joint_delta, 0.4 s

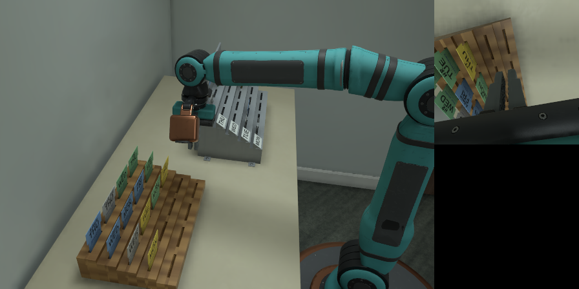R joints 15 -4 104 7 82 -103, 597 -117 199, 0 12 -99, -100 6 1, 6. Base. Camera 473 739 812, 5 -82 -58, -99 -9 4

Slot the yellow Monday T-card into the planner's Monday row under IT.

R374506509506464621514 B500500500
